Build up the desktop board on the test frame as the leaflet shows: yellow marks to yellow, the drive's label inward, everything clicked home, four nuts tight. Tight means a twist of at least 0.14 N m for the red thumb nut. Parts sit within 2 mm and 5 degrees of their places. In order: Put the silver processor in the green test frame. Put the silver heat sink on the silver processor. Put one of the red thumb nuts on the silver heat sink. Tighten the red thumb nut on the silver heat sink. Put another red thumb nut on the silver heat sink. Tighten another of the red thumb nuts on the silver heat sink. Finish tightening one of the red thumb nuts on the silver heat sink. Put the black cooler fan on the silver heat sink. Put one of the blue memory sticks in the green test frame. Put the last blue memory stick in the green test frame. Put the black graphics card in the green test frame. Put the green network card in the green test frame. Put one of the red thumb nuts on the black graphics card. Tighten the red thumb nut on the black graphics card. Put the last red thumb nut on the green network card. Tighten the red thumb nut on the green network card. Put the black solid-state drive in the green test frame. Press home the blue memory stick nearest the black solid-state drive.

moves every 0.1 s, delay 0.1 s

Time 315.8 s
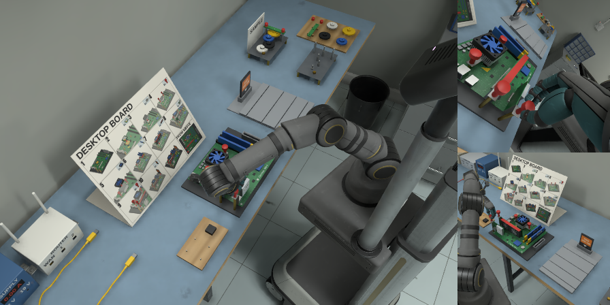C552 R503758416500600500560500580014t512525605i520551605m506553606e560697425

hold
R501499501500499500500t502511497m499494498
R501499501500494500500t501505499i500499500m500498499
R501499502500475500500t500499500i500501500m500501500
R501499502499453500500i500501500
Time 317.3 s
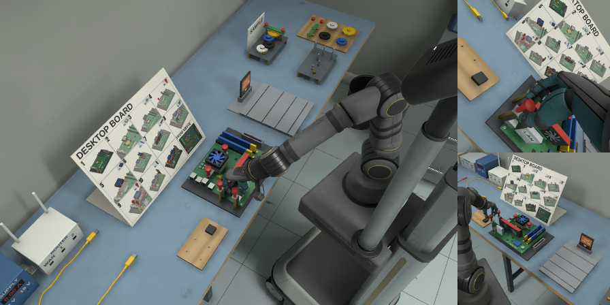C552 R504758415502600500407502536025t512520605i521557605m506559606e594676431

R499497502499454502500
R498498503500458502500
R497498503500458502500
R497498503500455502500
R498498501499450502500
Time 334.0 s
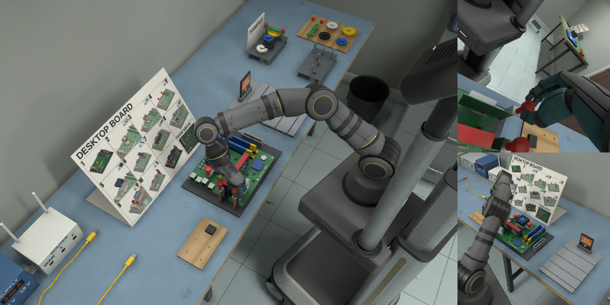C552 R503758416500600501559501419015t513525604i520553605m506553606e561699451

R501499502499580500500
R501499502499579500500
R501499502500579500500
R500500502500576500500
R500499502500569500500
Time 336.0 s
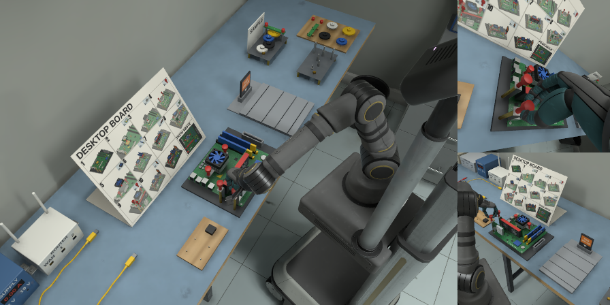C552 R503758416500600498467502594014t512525604i520552605m506552605e578682430

R501499501502578499500i499497499
R501499501502564499500
R501499501502541499500
R500498502501520499500
hold
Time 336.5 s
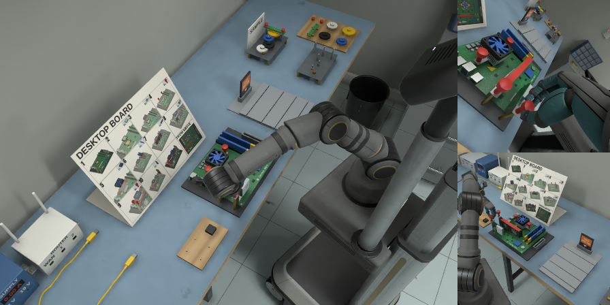C552 R503758416499600500555501583015t512525604i520552605m506552605e561696426

hold
hold
R501499501t503511497
R501499501500499500500t501505499i500499500m500497499
R502499500500495500500t500499500i500501500m500501500
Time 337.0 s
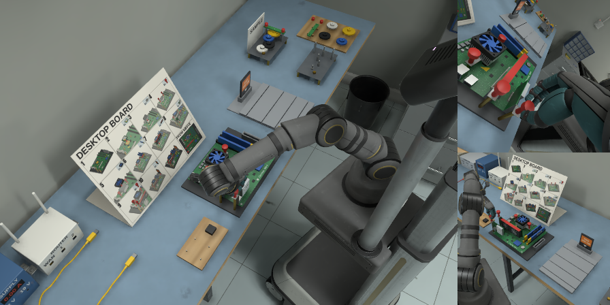C552 R503758416500600500561500580015t512525604i520552605m506552605e560697425

R502499500500478500500
R501499500500458500500t500498500i500502500m500502500
R501499500500443500500t500498500i500502500m500502500
R501499500500435500500t500497500i500503500m500503500
R501499501500432500500e544467514
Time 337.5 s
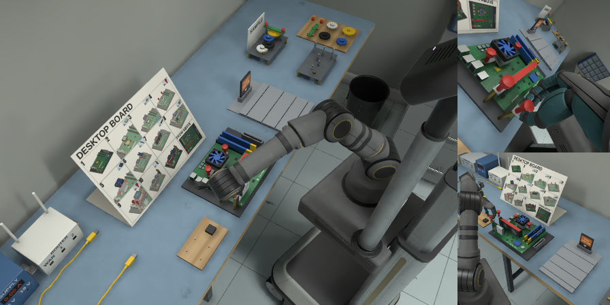C552 R503758415500600500531500595019t512522605i520555605m506554605e565692426

R501499501500431500500m500503500
R501499501500431500500i500501500
R501499501501431500500i500501500
R501499501501431501500
R501499501500432501500
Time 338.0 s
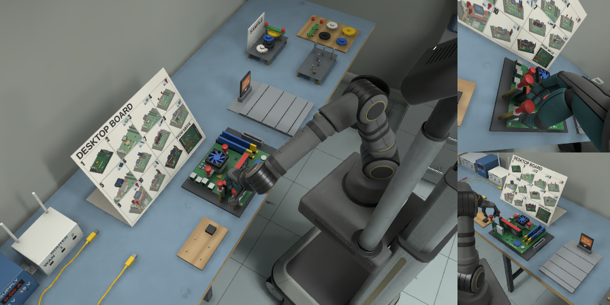C552 R503758415501600499444501583025t512520605i520557605m506558605e583680431

R502499501500438501500
R501499501499446501500
R500498501499453501500
R498498502499466502500
hold
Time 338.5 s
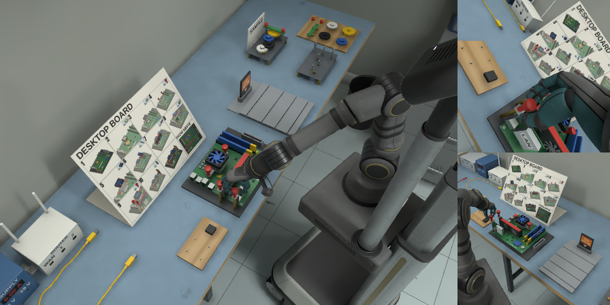C552 R504759415502600500401502517025t512520605i520558605m506558605e598676431

R498498502
Rt500502500i500499500m500498500
Rt500506500i500496500m500495500
Rm500495500
Rt500505500i500496500m500495500
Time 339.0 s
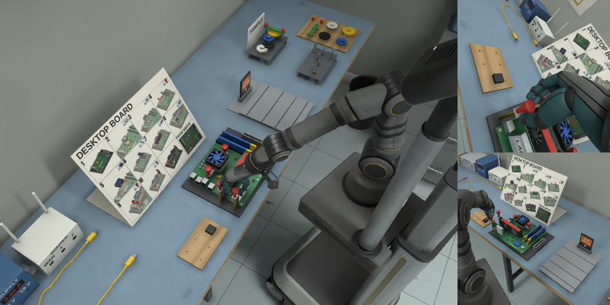C552 R504758415500600500400500499022t512522605i520557605m506556605e599675431

Rt500505500i500496500m500500499
Rt500500499i500496500
Rt501509497i499497499m499494498
Rt502518493i498493497m499489496
Rt503521493i498491497m499488496
R501499501500507499500
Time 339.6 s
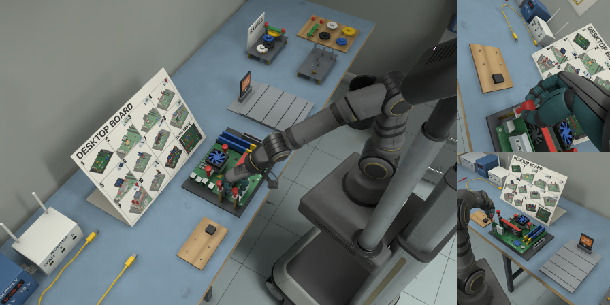C552 R504758415500600500400500499014t512527604i520553605m505553605e598675431

R501499501500517499500
R501500501500526500500t502519493i499491497
R500499501500531500500t502520492i498490496m500489495
R500499501501534501500t502522491i498488496m500487495
R500499501501534501500t503525489i498487495m500486494
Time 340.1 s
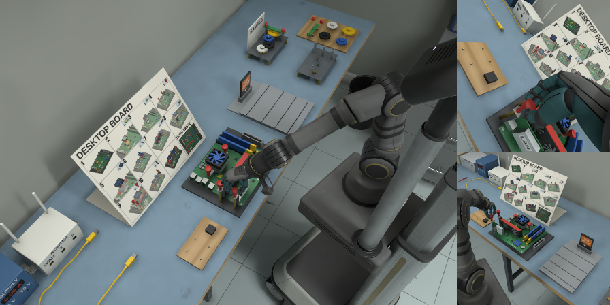C552 R504758415501600499403501525013t513528604i520553605m505554605e597676431

R500499502501535501500t503526488m500485493
R500499502500534501500t504526488
R501499502500534501500
R501499502500534500500t505524490i497490496m498485494
R501499502500534500500t507526488i497489496m497484493
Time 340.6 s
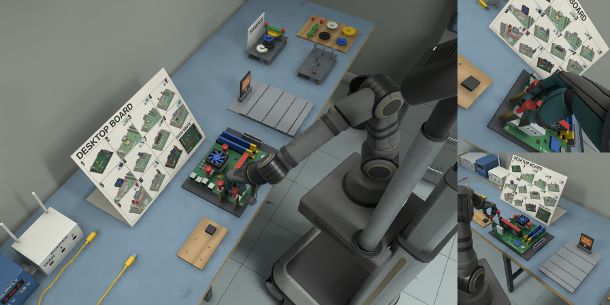C552 R503758415500600500424500564012t509528604i521551605m508555605e591677431

R501499502500534500500t508526488m497483492
R502499503500534500500t509526488
R502499503500534500500t510526488
R502499503500526499500
R502499502500517499500
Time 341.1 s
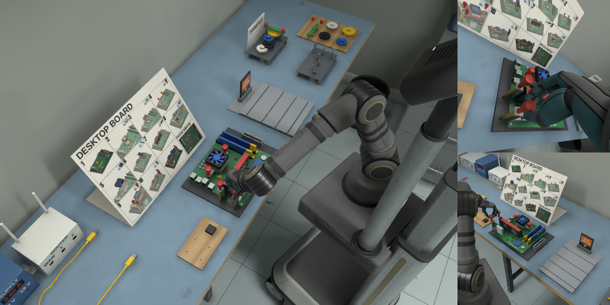C552 R503758415499600500458500591012t508528604i521551605m507555606e581681430

Rt512526488
hold
hold
Rt514526488m497482492
Rt513523490i497491496m497484493
R503499503500500500500t506510498i499496499m499493498
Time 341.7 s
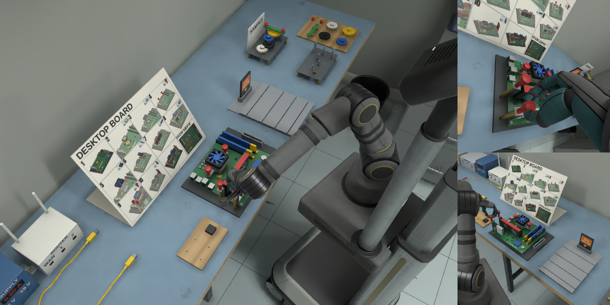C552 R503758415500600500468500595012t507528603i521550604m507555606e577683429

R503499503500498500500t500499500i500501500m501500500
R503499503500484500500t500499500m501502500
R502499502500466499500t500499500i500501500m501503500
R501500501500450499500t500499500i500501500m501503500
R501499501500442500500t500496500i500504500m501505500
